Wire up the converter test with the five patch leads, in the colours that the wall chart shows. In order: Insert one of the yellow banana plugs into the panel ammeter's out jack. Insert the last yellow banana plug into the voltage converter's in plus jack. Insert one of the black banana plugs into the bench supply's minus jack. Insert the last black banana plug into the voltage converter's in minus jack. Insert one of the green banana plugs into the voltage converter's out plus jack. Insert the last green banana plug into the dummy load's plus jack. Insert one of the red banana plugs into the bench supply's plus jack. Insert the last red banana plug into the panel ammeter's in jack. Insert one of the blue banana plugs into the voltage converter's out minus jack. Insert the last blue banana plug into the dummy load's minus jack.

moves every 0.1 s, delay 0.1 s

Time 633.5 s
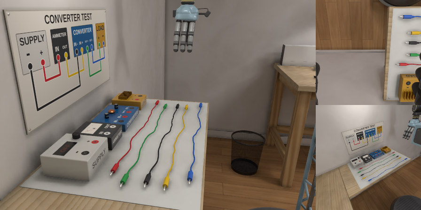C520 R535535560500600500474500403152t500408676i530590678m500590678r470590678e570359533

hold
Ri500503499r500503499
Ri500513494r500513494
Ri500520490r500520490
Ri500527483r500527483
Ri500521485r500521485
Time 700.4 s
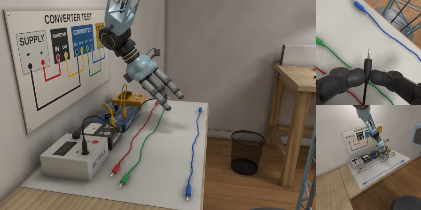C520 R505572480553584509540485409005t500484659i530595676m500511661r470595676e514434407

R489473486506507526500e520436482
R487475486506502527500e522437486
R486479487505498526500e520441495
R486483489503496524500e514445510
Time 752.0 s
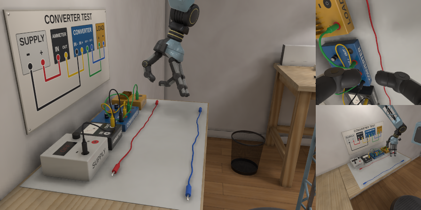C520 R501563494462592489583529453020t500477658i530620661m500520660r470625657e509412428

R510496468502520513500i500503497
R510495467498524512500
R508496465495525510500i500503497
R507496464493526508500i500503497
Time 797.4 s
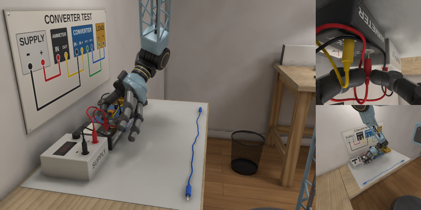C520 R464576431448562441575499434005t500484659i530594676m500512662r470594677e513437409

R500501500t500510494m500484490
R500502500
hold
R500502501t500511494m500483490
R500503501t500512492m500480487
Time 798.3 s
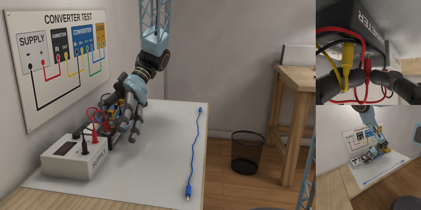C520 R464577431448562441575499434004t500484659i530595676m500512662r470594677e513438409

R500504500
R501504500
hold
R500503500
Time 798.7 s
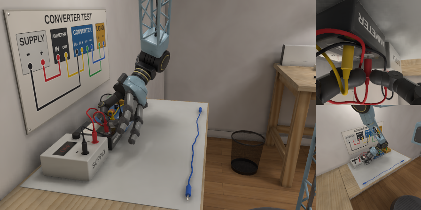C520 R464578431448562441575499434004t500484659i530595676m500512662r470594677e512439409

hold
hold
R500501500m500471479r500500499
R500500500t500514491i500508496m500478485r500508496
Rt500504496i500520489m500493494r500517491
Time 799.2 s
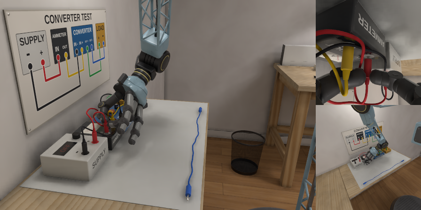C520 R464578431448562441575499434004t500484659i530595676m500512662r470594677e512439409

Rt500497499i500520488m500504498r500522487
R498501498t500496499i500516489m500506499r500518488
R497502497i500513489m500507499r500514489e502502495
R496502495t500497500m500504500r500509493
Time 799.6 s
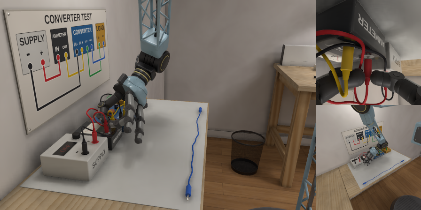C520 R464579430448562441575499434009t500482658i530615664m500514660r470616664e513439409

R496502495t500499500m500501500
R497500496500500500500i500502499
Rr500501499
hold
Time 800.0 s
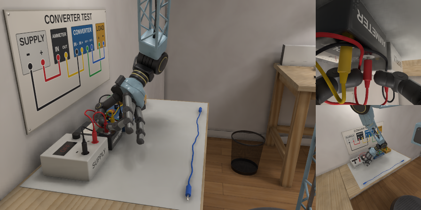C520 R462579429448562441575499434015t500480658i530624657m500518660r470623658e513440408

Rm500499500r500502498
Rm500495500
hold
Rm500495500r500502498
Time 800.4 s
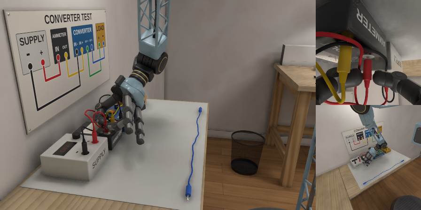C520 R462579428449562441575499434012t500480658i530624657m500515660r470623659e513440407

Rm500499500
Rt500507497i500497502m500490495r500500499
Rt500514492i500493506m500480487r500497502
Rt500519489i500492506m500473481r500494505
Ri500492506r500494504
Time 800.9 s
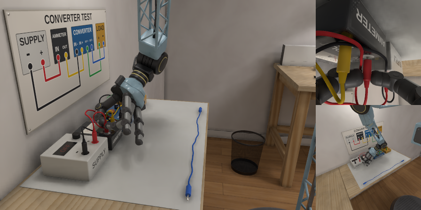C520 R462579428449562441575499434006t500482657i530620661m500512659r470617664e513440407

Ri500492506r500495503
R500500501t500517490i500492505m500473482r500497502
Ri500492505r500500499
R500501501i500492505r500502499
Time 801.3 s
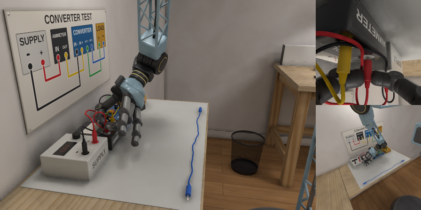C520 R462579428449562441575499434006t500483657i530609668m500512659r470606671e513440407

R500503500t500517490i500492505
R500504500i500492505
R500505500i500492504
R500507501
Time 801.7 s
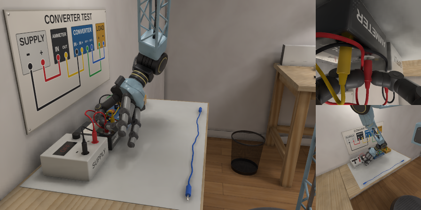C520 R462580428448562441575499434006t500483656i530600674m500512659r470607671e513440408

R501508501
R501508500
R500507500
R500508500
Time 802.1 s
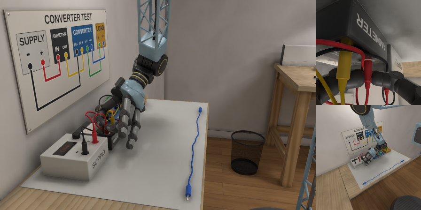C520 R462581428448562441575499434005t500483656i530596676m500512659r470607671e513441408

hold
hold
R501504500
R500500500t500516492i500499500m500473483
R500500500t500511495i500506497m500480489r500505496
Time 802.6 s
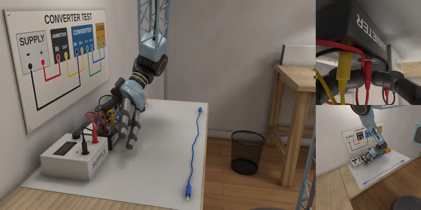C520 R462581428448562441575499434005t500484656i530596676m500512658r470607671e513441408

Rt500502499i500519489m500496497
Rt500495501i500522487m500507501r500513490
Rt500494501i500516489m500508501
Rt500494502i500513490m500508502
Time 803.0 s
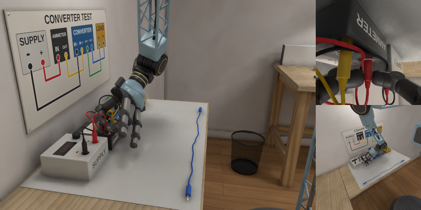C520 R462581429449562441575499434009t500482657i530612667m500514659r470609669e513441408

Rm500504501
Rt500499501m500501500r500505496
R501499501r500505496
R504495505r500505496
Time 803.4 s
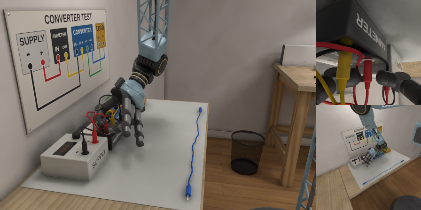C520 R462581428449562441575499434021t500477658i530624657m500521660r470618663e513441408

R509489510500500499500r500505496
R515482515500500494500
R519477516500500488500
R522477511501501481500t500500499r500502498e504466494
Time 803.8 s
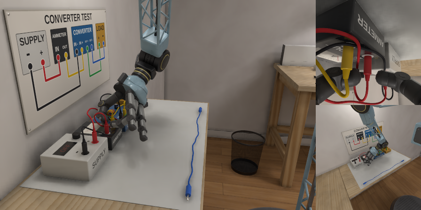C520 R465577432450564441575497434021t500477658i530625657m500521660r470623658e513438409

R523480503503503476500e509464486
R524484492505507473500t500501499e514462479
R525488486507511474500e518464474
R523490481508515476500t500503499e522466469
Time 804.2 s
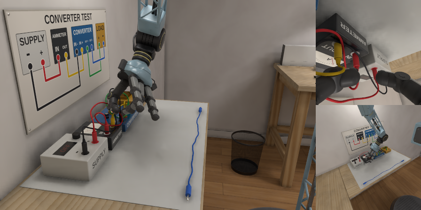C520 R474570433469577445568477430022t500476659i530625657m500521660r470623659e515424405

R522493478508518478500e524470468
R520495476508520481500
R520497476507521483500t500500499
R520498476506523484500t500499500
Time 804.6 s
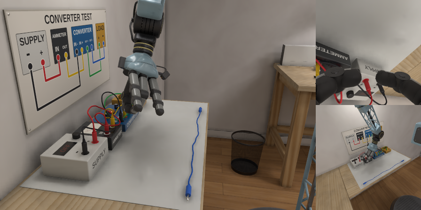C520 R484567426483589459540468414020t500478658i530625657m500521660r470623659e524411393

R520499476505524485500
R519500476504525487500e517483484
R519500476503526488500e515485487
R520501476501526488500e512487491
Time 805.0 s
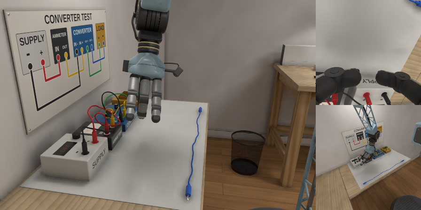C520 R492567416489595469504470405020t500477658i530625657m500521660r470623659e532403386

R520501476500526489500e510488494
R519502477498526490500
R519502477497527490500
R519503477496527491500
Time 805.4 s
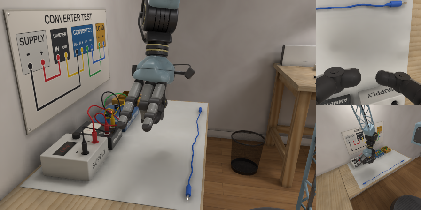C520 R499567408493596473469472409020t500477658i530625657m500521660r470623659e536398383

R519504477495526491500e500495503
R520506477493526491500e497499504
R519507478492526491500
R519509479491525491500
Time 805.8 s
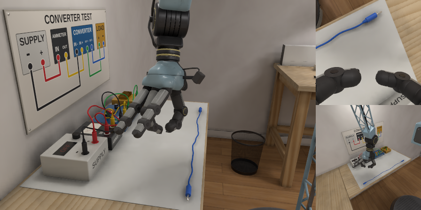C520 R507569397495595468431473432020t500477658i530625657m500521660r470623659e536396384

R519511480490525492500
R519513480489525492500e487515509
R517515481488524492500e485521510
R515519482486523492500e480528514
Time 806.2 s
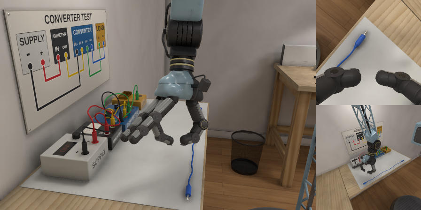C520 R515573388492591459410476465020t500477658i530625657m500521660r470623659e531399388

R514522486485523492500e477533517
R511522489486521493500e477535519
R508521492488517495500
R505520495491512496500
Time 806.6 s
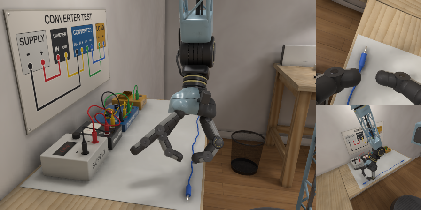C520 R520581382486583446401483499020t500477658i530625657m500521660r470623659e524411394

R504520498494509497500
R502516498496505499500
R501511500
R501505500
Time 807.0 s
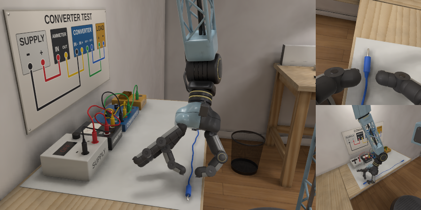C520 R521589380482578440402488514020t500477658i530625657m500521660r470623659e518422399

R501502500
hold
R500500500
hold
R500501500
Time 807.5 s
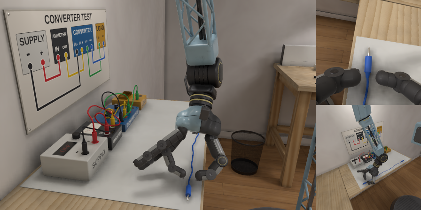C520 R521590380481578440402488514020t500477658i530625657m500521660r470623659e518424399

R499502498
R499503496500501499500e502502496
R499504496
R500504496501501500500
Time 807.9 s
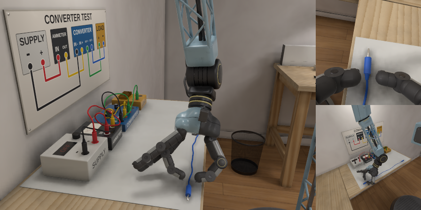C520 R521591379482578440402488515020t500477658i530625657m500521660r470623659e518425399

R499504496
R499504496
R499505497500501500500
R499504499
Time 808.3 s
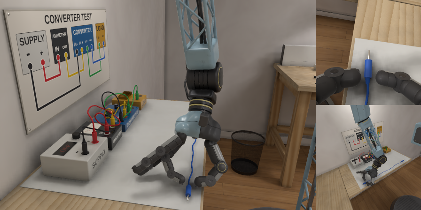C520 R521593377481578441402488515020t500477658i530625657m500521660r470623659e519426397

R499504500
R500505501
R500505500
R501504500
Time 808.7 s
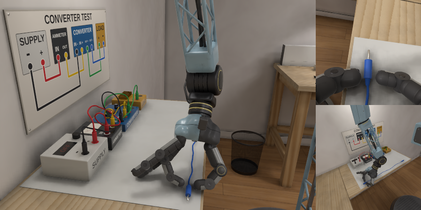C520 R521595377481578441402488516020t500477658i530625657m500521660r470623659e519428397

R500500500
hold
hold
hold
hold
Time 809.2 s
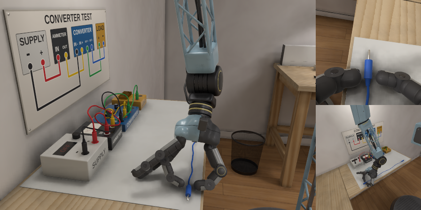C520 R521595377481578441402488516020t500477657i530625657m500521660r470623659e519428397

hold
Rt500501501m500498500r500502498
Rt500504501m500495500
Rm500495500
Rt500504500m500495500
Rt500504500m500495500
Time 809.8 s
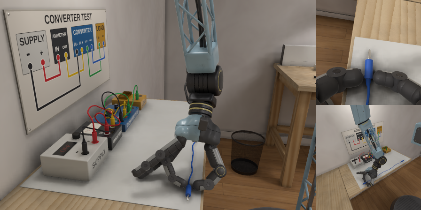C520 R521595377481578441402488516013t500481658i530625657m500517660r470622659e519428397

Rm500495500
Rt500504500m500495500
Rt500504500m500501500
Rt500501499m500496498r500502498
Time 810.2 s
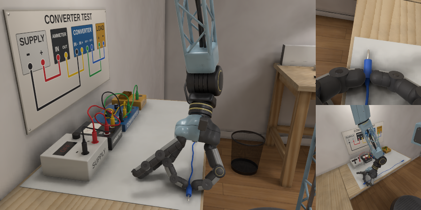C520 R521595377481578441402488516006t500484658i530625657m500513661r470622659e519428397

R500500500t500504496i500496503m500489493r500499501
Rt500508494i500492507m500483490r500495504
Rt500506496i500493506m500487493r500492506
Rt500507496i500492506r500491507
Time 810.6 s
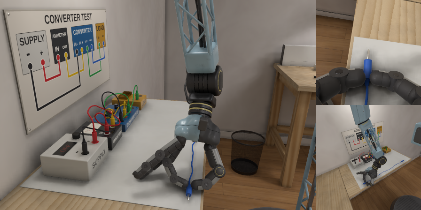C520 R520595377481578441402488516005t500483658i530621660m500512660r470621661e519428397

Rt500508495i500492506m500486492
Rt500509494i500492506m500484490r500492506
Rt500510494i500492505
R501500500t500511494i500495503m500482490r500492506
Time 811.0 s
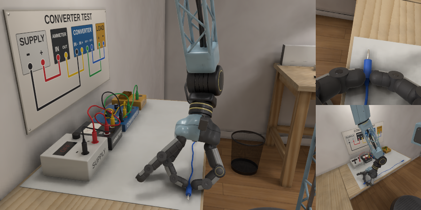C520 R520595377480578441402487516005t500483658i530611669m500512660r470617663e519428397

hold
Ri500495503r500492506
hold
hold
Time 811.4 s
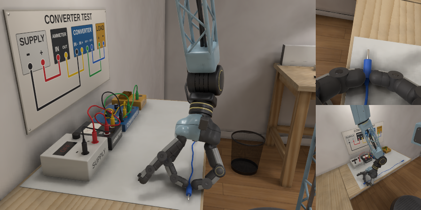C520 R520595377480578441402487516005t500483658i530604672m500512661r470616664e519428397

R500497500t500513492m500479487r500492506
R500492500499499498500t500514491m500479485
R499485503496497498500t500515491m500478485
R496479507493494498500
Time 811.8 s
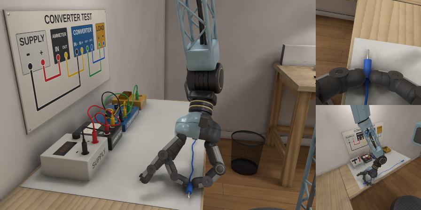C520 R521594377480578441402487516005t500483658i530602674m500512661r470611668e519427397

R493475514489490498500t500514492i500499500m500479487e484489536
R491474519485486497500t500515491m500477485e481496545
R489474525482482499500i500499500
R486475531480480502500i500497501
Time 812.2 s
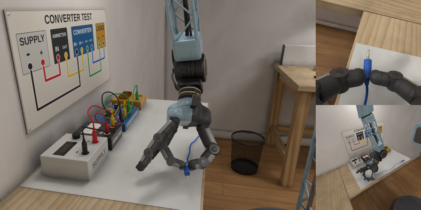C520 R519584381490570430401491505005t500484659i530600674m500512661r470608670e514422409

R485477536480479505500i500496502
R485479538480479508500
R485482538481480512500i500497501
R485483539482481515500
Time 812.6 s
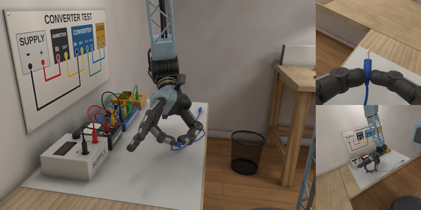C520 R513574396510548413405480478005t500484659i530597676m500512661r470608670e507427429

R485485540485482518500e494515531
R485486540486484520500
R485487539488486522500
R485487539489486524500
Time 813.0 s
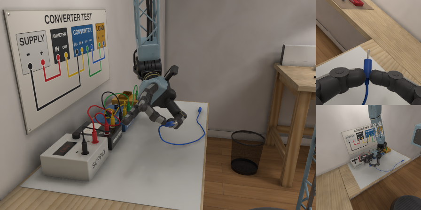C520 R508567411521534409421451463005t500484659i530595676m500512661r470608670e504432442

R485488540490487525500
R485489539491488525500
R485490539492489525500
R486490540493490526500
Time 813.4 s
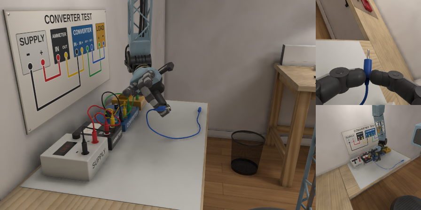C520 R502562427526531409450424460005t500484659i530595676m500512661r470608670e503433454

R486490540494491527500
R486490540495492527500
R486491540496492527500
R486492540497493528500
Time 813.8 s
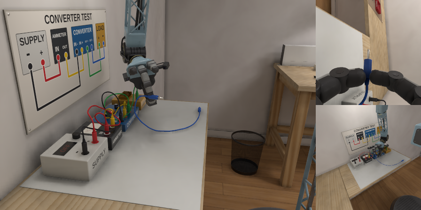C520 R496559443525534409487408462005t500484659i530595676m500512661r470608670e504430465

R486493540498493528500
R487493540499494528500
R487494540500495528500e505487525
R487495541500496528500e506487525
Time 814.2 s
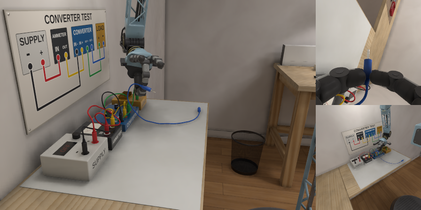C520 R491556457520539410522409465005t500484659i530595676m500512661r470608670e506426476

R487496540501496529500
R487498541502496529500
R487499540504497529500
R487501540505499528500
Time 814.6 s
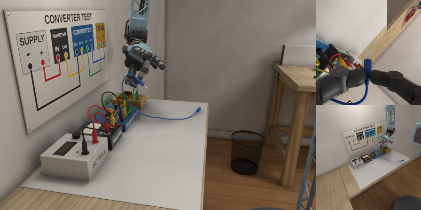C520 R485555476507547412562429466005t500484659i530595676m500512661r470608670e508421487

R487504539507501528500
R488509538509502527500
R489519532511503527500
R492528523512504525500
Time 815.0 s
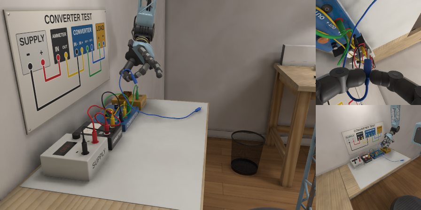C520 R480557492486555417583461460005t500484659i530595676m500512661r470608670e512418498

R496532512512506521500
R498530504512507517500
R501527499510506512500
R501524498507504508500
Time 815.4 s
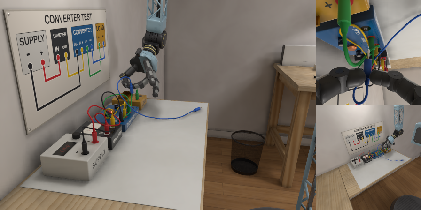C520 R477570497465560428587492451005t500484659i530595676m500512661r470608670e515420506

R501518499
R500512499502501501500
R500506500t500511493i500498501m500481488
Rt500508495i500497501m500487492r500498501
